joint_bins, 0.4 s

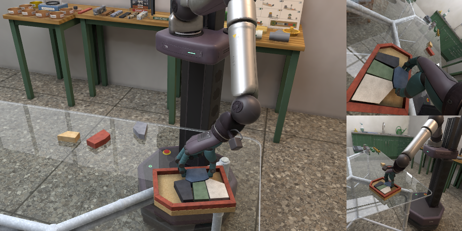R joints -58 73 -20 63 -18 60 122, 517 342 47, 0 0 -100, 49 -87 0, 59, tips 16 9 125, 24 83 125, 7 83 126, -10 43 56, -22 42 51. Torso joints 717. Base. Camera 1150 682 659, -71 -48 -51, -57 82 2

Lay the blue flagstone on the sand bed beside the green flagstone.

128 125 128 130 128 129 127 187 128 120 128 128 135 128 128 134 128 128 128 128 128 128 128 128 128 128 128
